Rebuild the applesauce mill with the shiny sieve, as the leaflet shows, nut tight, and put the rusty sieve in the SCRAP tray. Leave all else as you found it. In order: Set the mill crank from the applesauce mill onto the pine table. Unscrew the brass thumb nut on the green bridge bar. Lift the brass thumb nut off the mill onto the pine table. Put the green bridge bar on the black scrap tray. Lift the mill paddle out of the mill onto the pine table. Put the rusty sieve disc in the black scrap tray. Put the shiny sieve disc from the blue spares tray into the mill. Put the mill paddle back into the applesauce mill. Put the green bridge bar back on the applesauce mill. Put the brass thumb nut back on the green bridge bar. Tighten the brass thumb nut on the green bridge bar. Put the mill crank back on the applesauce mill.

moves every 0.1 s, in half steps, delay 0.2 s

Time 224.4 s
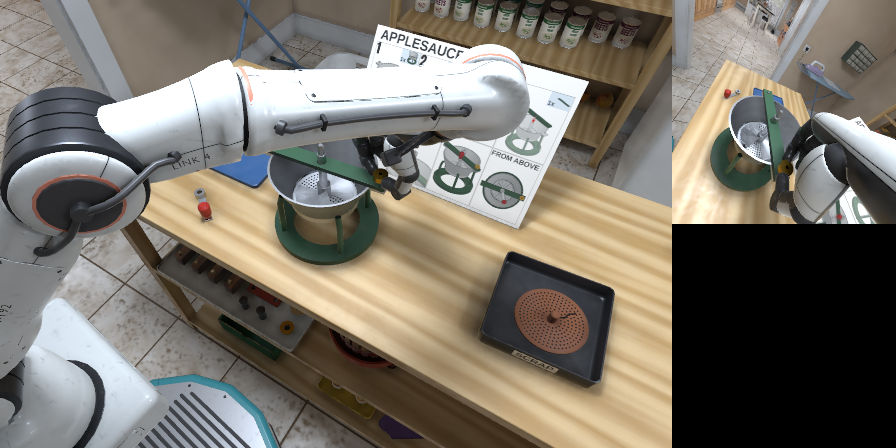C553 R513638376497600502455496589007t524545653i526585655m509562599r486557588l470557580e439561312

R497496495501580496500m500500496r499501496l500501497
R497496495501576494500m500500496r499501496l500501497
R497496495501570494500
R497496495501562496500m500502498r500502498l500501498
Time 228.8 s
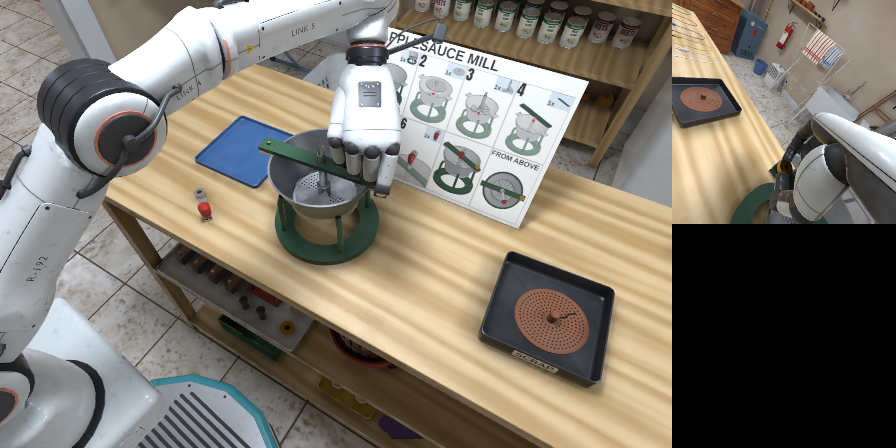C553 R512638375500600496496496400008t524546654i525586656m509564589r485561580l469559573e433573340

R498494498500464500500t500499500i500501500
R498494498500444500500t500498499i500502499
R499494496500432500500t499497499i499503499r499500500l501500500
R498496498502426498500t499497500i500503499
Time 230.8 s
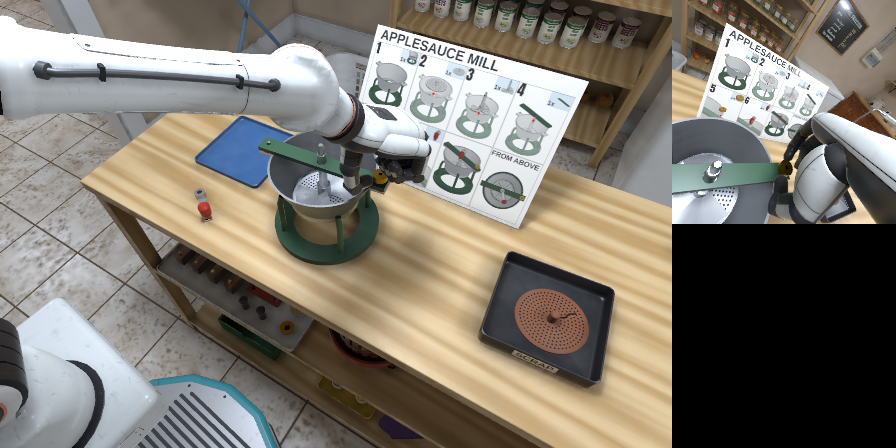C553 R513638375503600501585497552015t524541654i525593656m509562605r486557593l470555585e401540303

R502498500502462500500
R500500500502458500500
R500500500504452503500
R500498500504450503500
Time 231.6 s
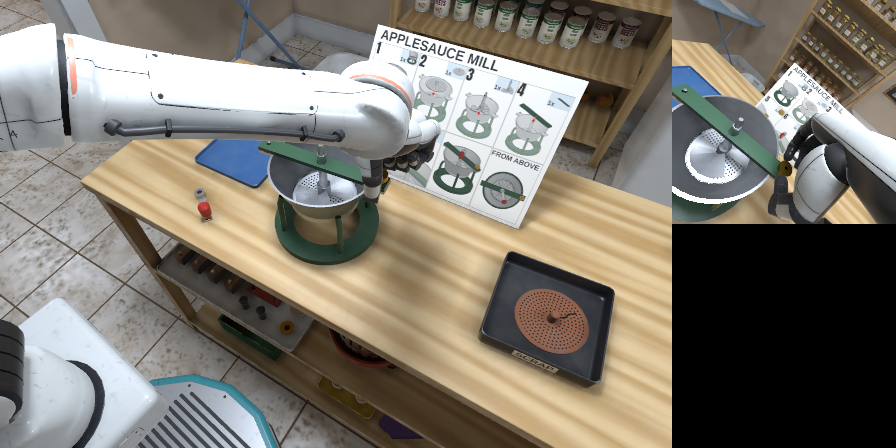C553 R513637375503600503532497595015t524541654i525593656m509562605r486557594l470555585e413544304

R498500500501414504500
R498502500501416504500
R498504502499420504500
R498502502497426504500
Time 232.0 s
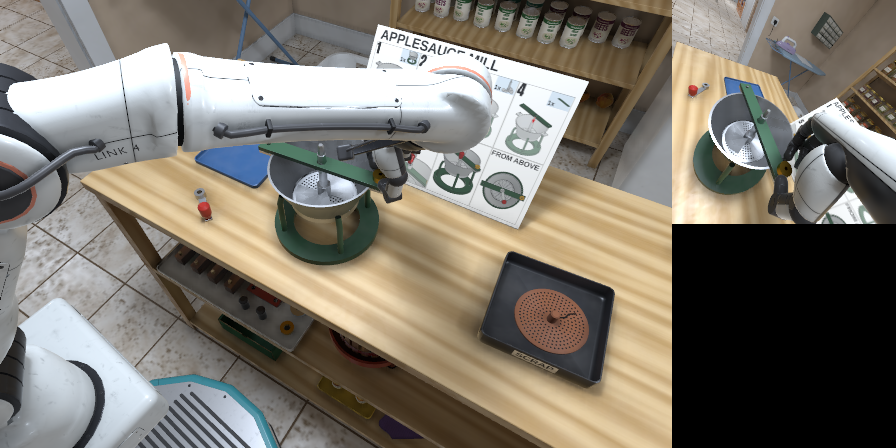C553 R513637376501600504470496595015t524541654i525593656m509562605r486557594l470555585e430553309

R498502502497432506500
R498502500497446506500
R496502501497470504500
hold
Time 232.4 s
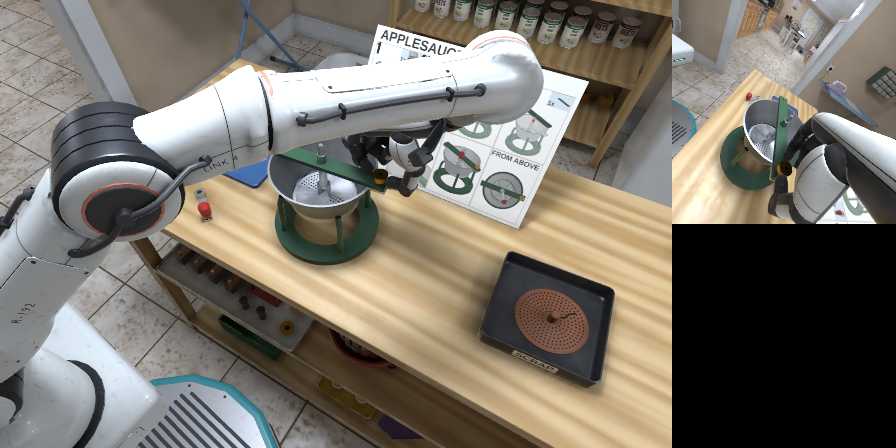C553 R513637376499600504429497570015t524541654i525593656m509562605r486557594l470555585e445569317

R496500499
hold
hold
R498498498500504500500t500501500i500499500
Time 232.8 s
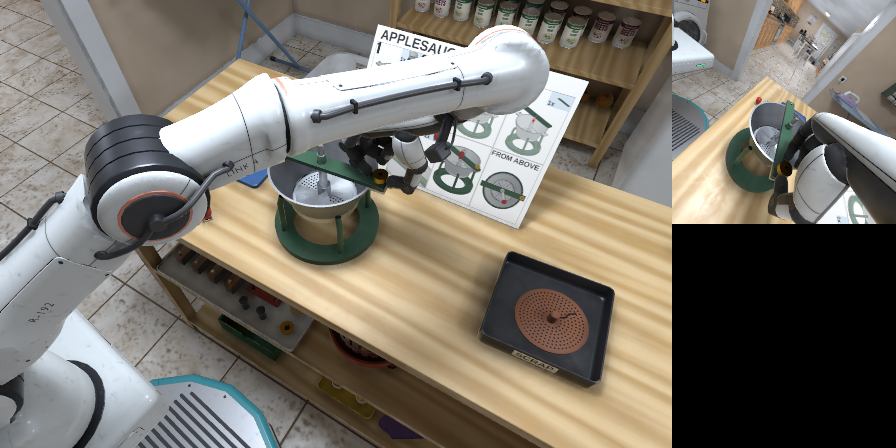C553 R513638376497600503420496560015t524541654i525593656m509562605r486557594l470555585e449575320

R498498498500508500500t500505500i500493500
R498498498500510500500i501491500
R498498498500510500500i500495500
R498498500500510500500t500498500i500500499
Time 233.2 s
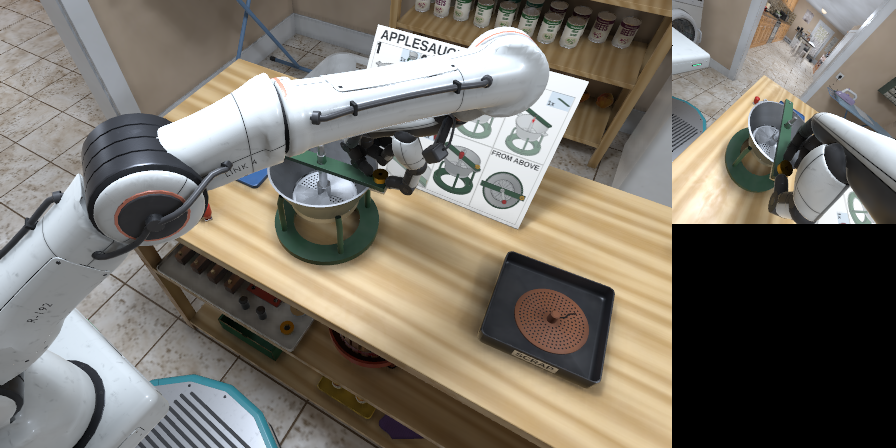C553 R513638376497600502423496563011t524543654i525589656m509562605r486557594l470555585e448575319

R498498500502514500500t501504498i501495497m500500498r500500498l500500498
R498498498502520498500t502509496i502490496m500500495r500500496l501500496
R498498498500528498500t502513495i502488495r500500496
R498496498500546498500m500500495r500500496l501501496
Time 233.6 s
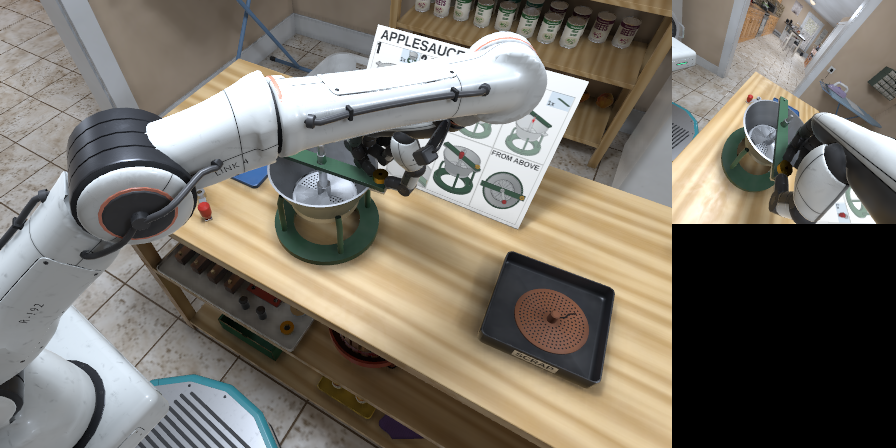C553 R513638376496600503430496571009t524544654i525586656m509562604r486557592l470555584e447572318

R499496496500564498500t502514495i502487495m500500496r500500496l501501496
R499496496502576498500m500500496r500501496
R499496496503580496500m500500496r500501496l500501497
R499496496501578496500m500500496r500501496l500501497
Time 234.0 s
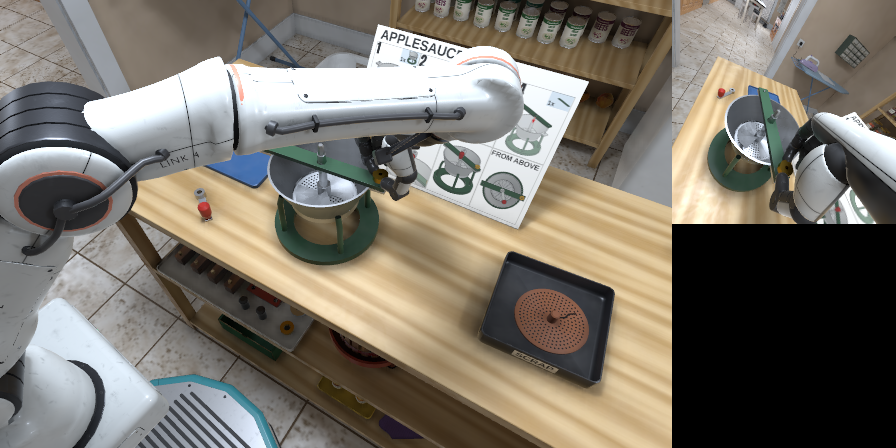C553 R513638376497600502462497592007t524545654i525585656m509562597r486557587l470556578e439561312

R497498495501580496500m500500496r500501496l500501497
R497498495501576494500m500501496r499501497l500501497
R497496495501570494500
R497498495501560494500m500502498r499502498l500501498
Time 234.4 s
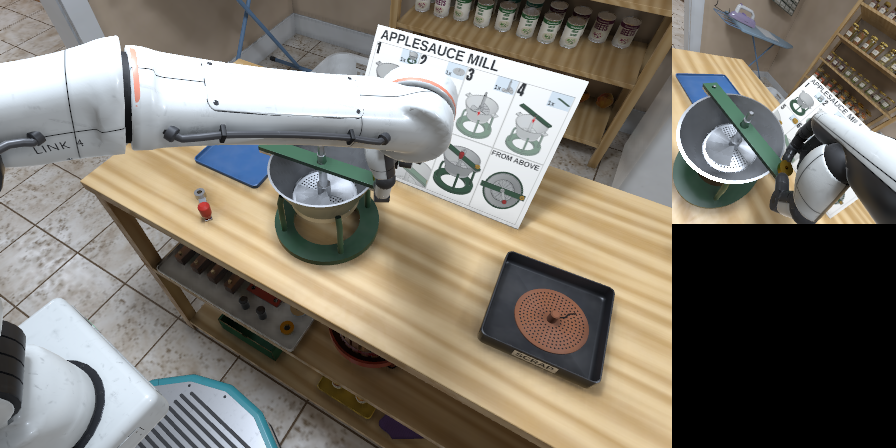C553 R513638376498600503513497599007t524545654i525585656m509562593r486558583l470558575e422548306

R497498495499554496500
R497498495498548498500
R497498495499544496500r500502499
R497498495499540496500
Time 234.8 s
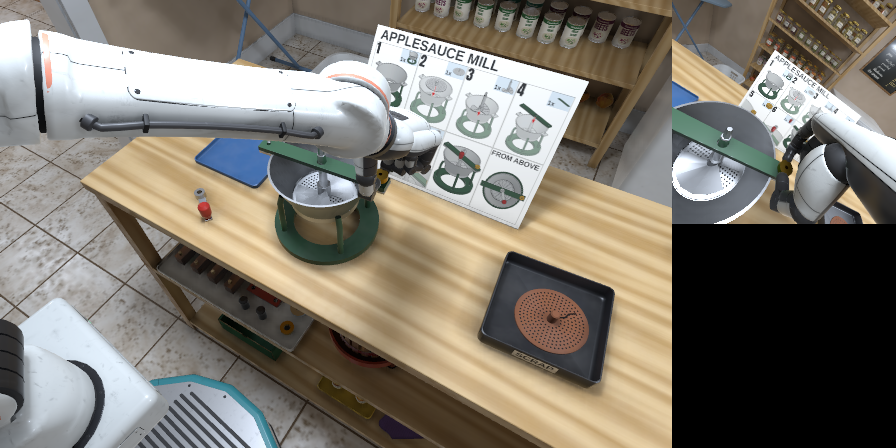C553 R513638375501600503561497579008t524545654i525585656m509564589r486560580l469559572e409542303

R496498497498536498500
R496498497498536498500
R496498497498536498500
R494498497498536498500
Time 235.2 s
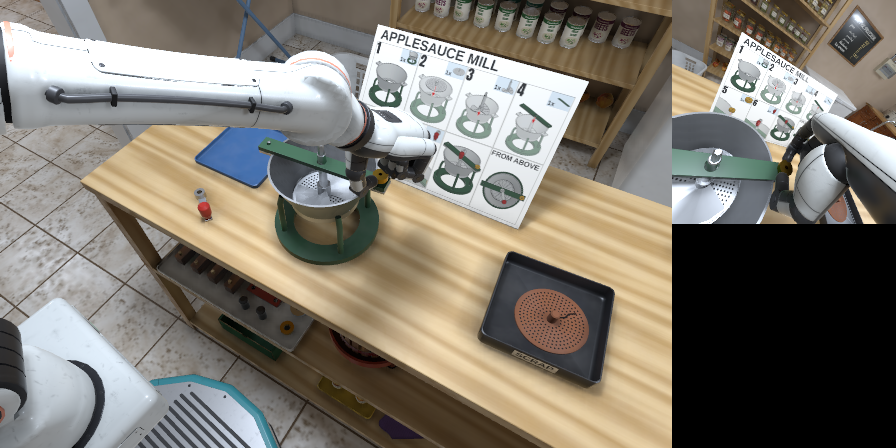C553 R513638375502600503582496557008t524545654i525585656m509564589r486561579l469559572e403540303

R494498497498538500500
R496498497498538500500
R496498497498538500500
R494498497498546500500
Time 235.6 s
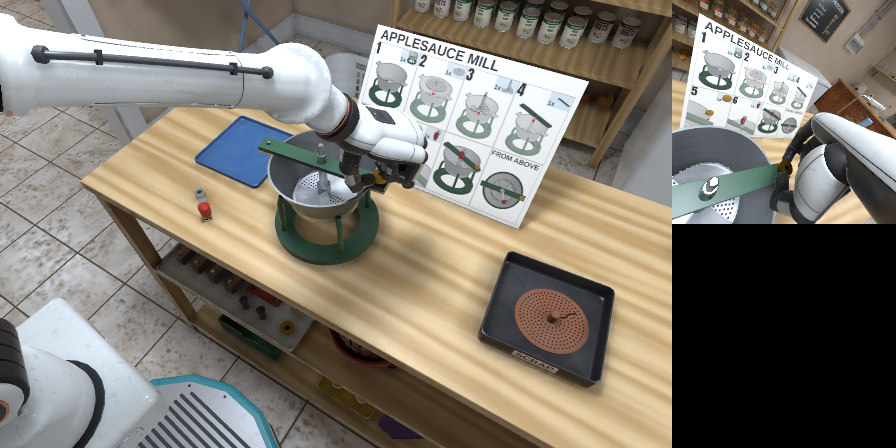C553 R513638375503600502595497532008t524546654i525586657m509564589r486561579l469559572e401540304

R496498497496558497500
R496498497496568497500
R494498499498574500500
R496498499498576500500
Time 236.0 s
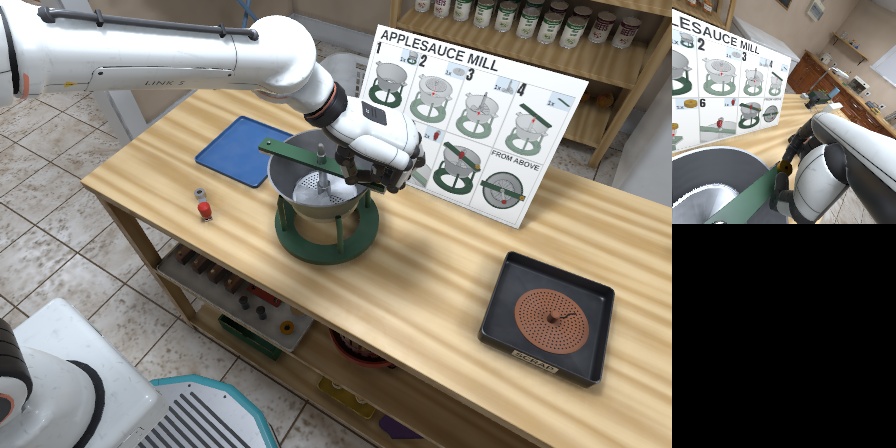C553 R513638375504600501600496494008t524546654i525586657m509564589r486561579l469559572e402541307

R496498499496578499500
R496496499496580501500
R496496499498578502500
R496498499498578502500
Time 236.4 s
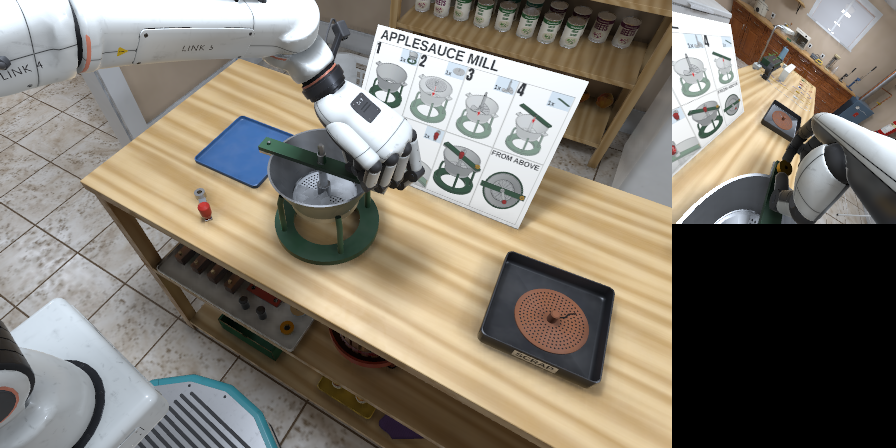C553 R512638375504600499580496440008t524545654i525585657m509564589r486561579l469559572e409546319

R496498499498578502500
R496498499498572502500
R498498500500564502500
R498498500500558502500
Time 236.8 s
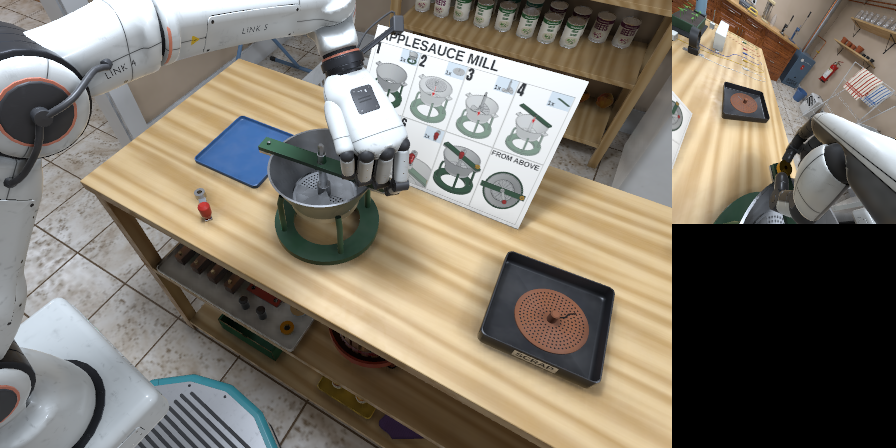C553 R512638375502600496533496406008t525545655i525585657m509564589r486561579l469559572e421558332

R496498499500546502500
R498498500500524500500
hold
hold
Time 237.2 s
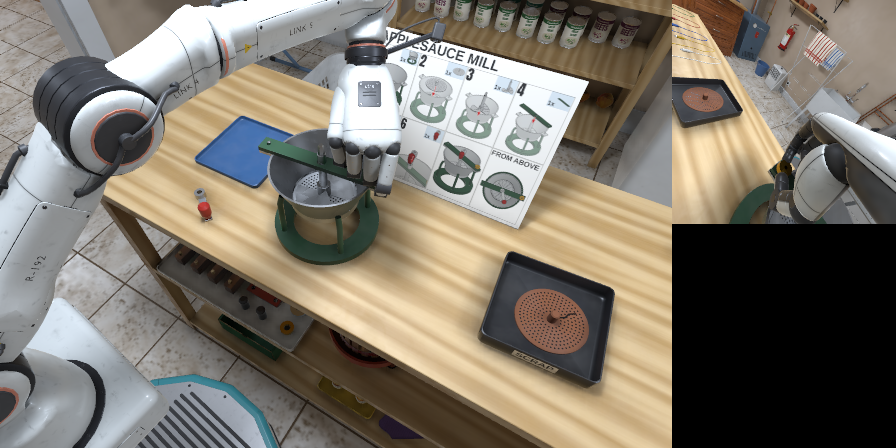C553 R512638375500600496494496400008t524545655i525585657m509564589r486561579l469559572e432572340

R496498499500494502500t502511496i502489495
R496498499500490500500t501504498i501496498
R498496498500488500500t500499500i500501500
R498496498500484500500t499499500
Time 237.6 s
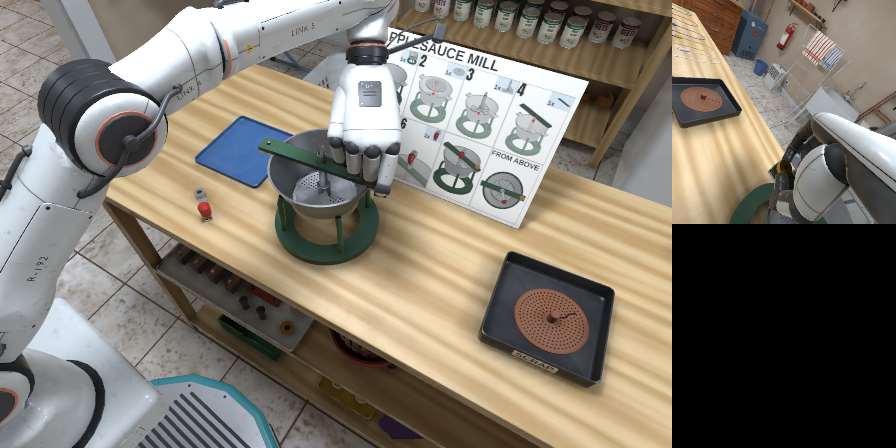C553 R512638375500600496497496400008t525545655i525585657m509564589r486561579l469559572e433573340

R498496498500464500500t499498500i500501500
R499494496500446500500i500502500
R499494496502432500500t499495499i499505499m500499502r500499501l500499501
R500496498502426498500i499505499m500499507r500498506l500498505
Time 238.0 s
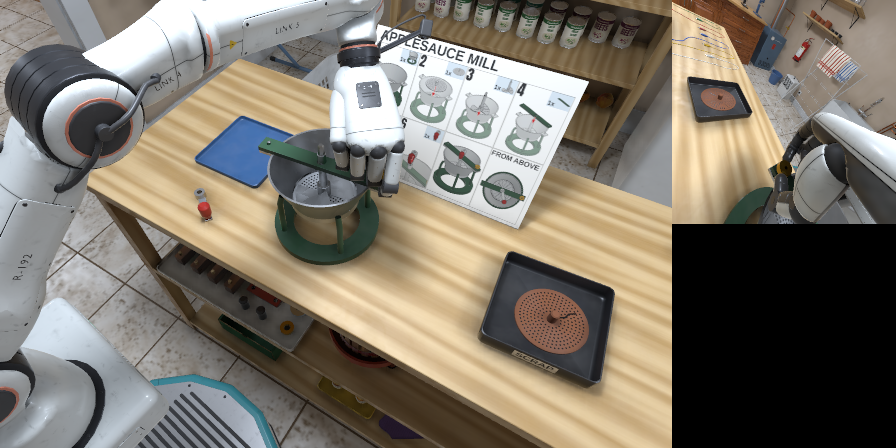C553 R512638375500600495518495402012t525543655i525588657m509564589r486561579l469559572e429567338

R498496498502422498500t500497500m500499508r500498505l501496506
R498496498502418498500t500501500i500501500m500500509r500498509l501498507
R501496496502416498500m500500508r500500505
R501496496502414498500t500502500i500499500m500499507r500501505l501500503
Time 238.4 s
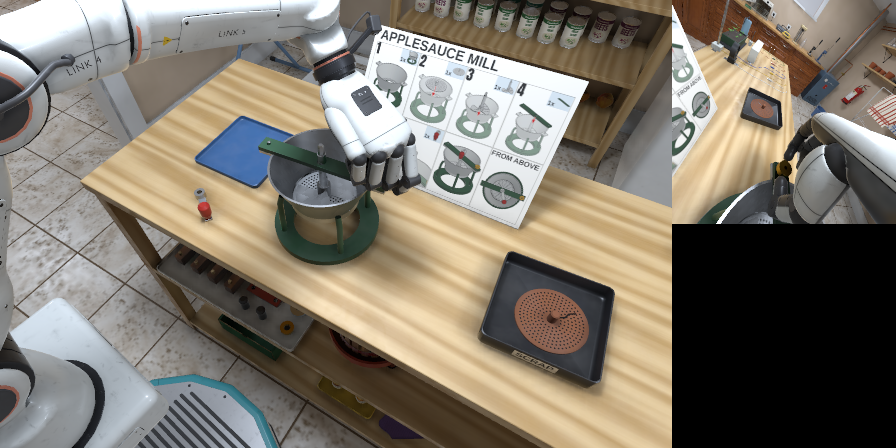C553 R512638375501600496567496426018t524538654i524593656m509563597r486559585l469556577e416553328

R498496498502414498500r500500503l501500502
R498496498504420499500l501500503
R498498498504426499500r500499502
R501498496504436499500r500499502l500500502
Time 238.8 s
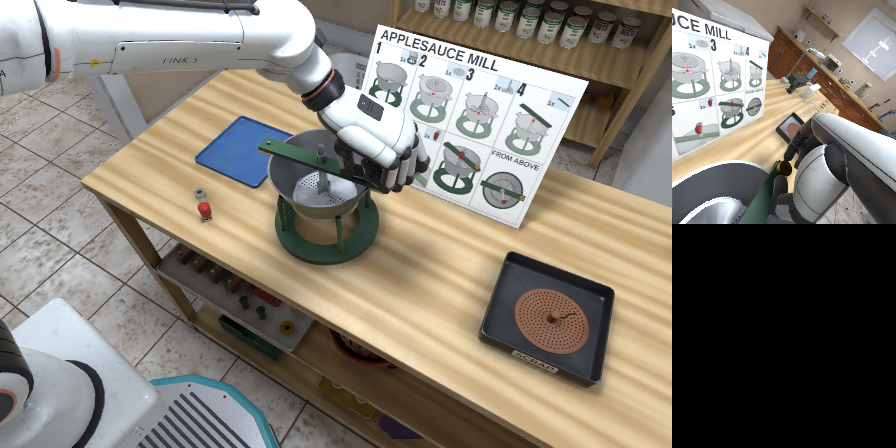C553 R513638375503600498598497482016t524540654i524593657m509562605r486559591l470555582e405543313

R501496496504450499500
R501496496504458499500
R500498498502462500500
R502498498502464500500
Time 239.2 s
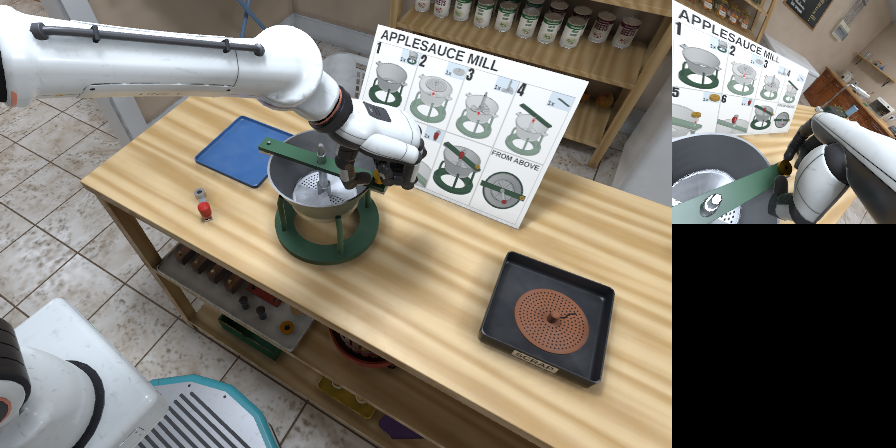C553 R513638375503600500596497526015t524541654i524593657m509561605r486557593l470555584e401540305

R500498498502464500500
R501498496504462501500
R500496498504464501500
R502498498502464500500
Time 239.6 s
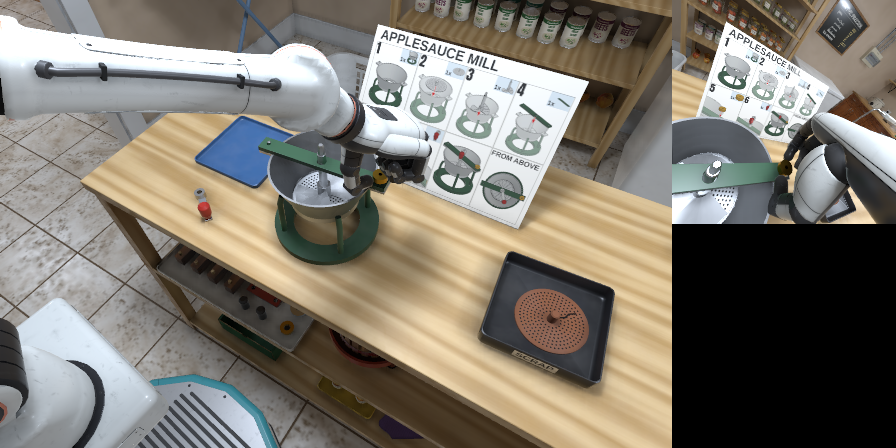C553 R513638375503600501585497552015t524541654i524593657m509561605r486557593l470555584e401540303

R500498500502462500500
R500500498502458500500
R500498500502454500500
R500498500504452503500
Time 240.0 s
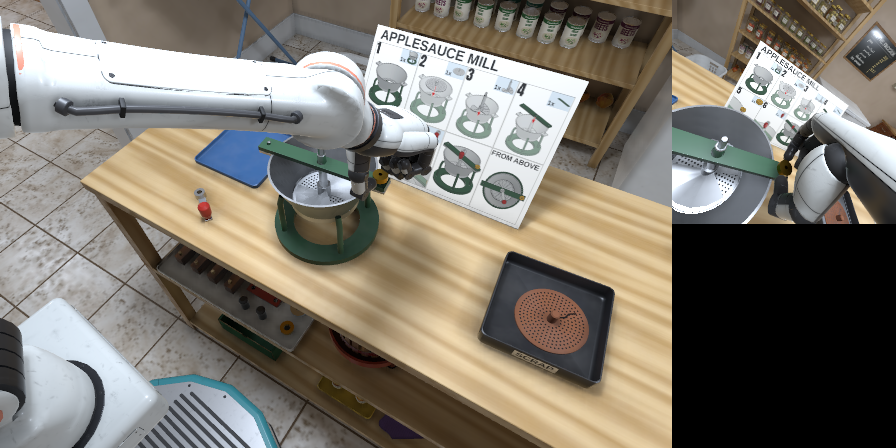C553 R513637375503600502566497575015t524541654i524593657m509561605r486557593l470555584e405541303

R500498500504444503500
R500500500502432502500
R500500500502426502500
R500500500501420504500
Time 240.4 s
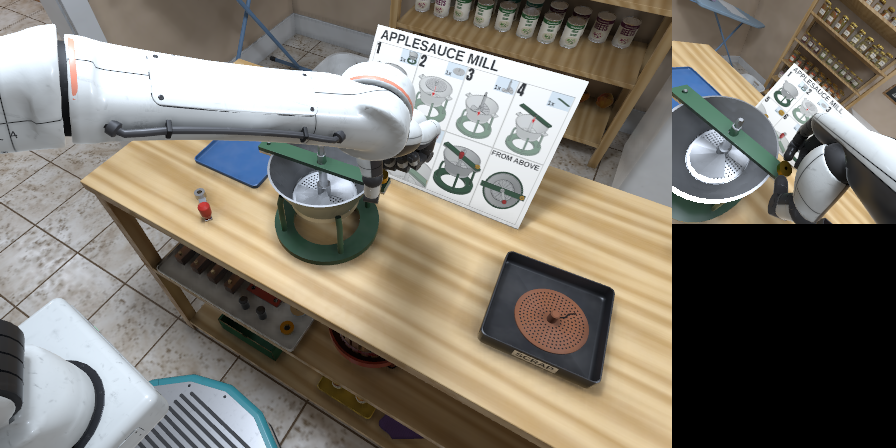C553 R513637375502600503531496595015t524540654i524593657m509561605r486557593l470555584e413544304

R500500500499416504500
R498502500499414504500
R498504500499420504500
R498504500499426506500
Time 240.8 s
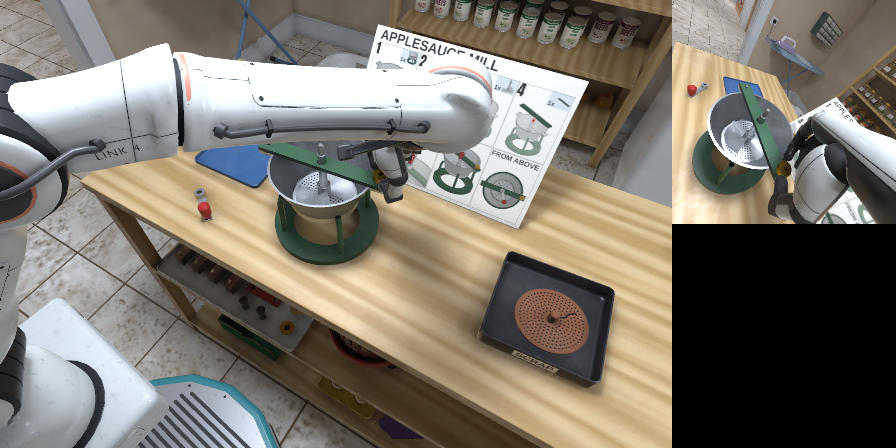C553 R513637376501600504470497595015t524540654i524593657m509561605r486557593l470555584e430553309

R496502501497430506500
R496502501497446504500
R496502501497474504500
R496500499497492504500
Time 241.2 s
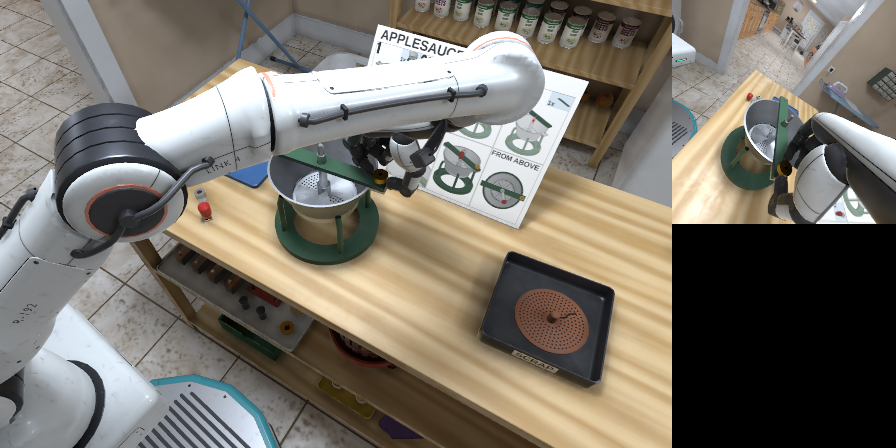C553 R513638376499600504425496566015t524540654i524593657m509561605r486557593l470555584e445570317

hold
hold
R498500500498504502500t500504500i500495500
R498500498500508500500t500510500
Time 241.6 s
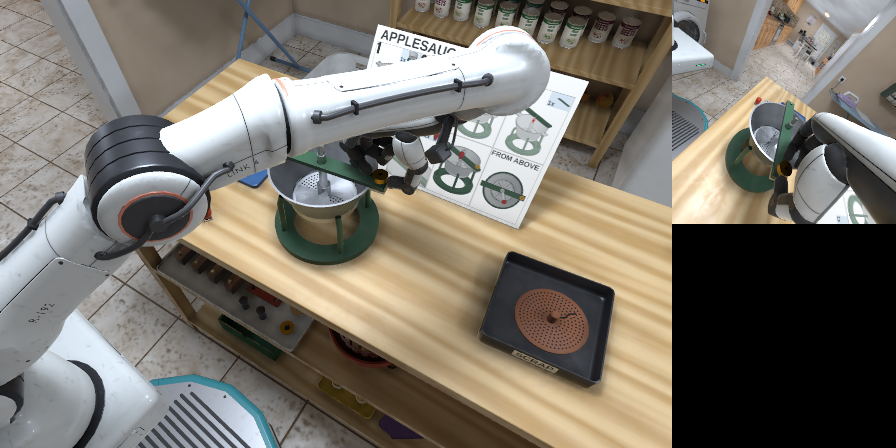C553 R513638376497600503420496560015t524540654i524593657m509561605r486557593l470555584e449575319

R498498498500508500500t500505500i500495500
R498498498500510500500t500497500i500495500
R496500501500512500500t501499498i500497498
R496498499500514498500t502506496i502493496m500500496r500500497l501501497
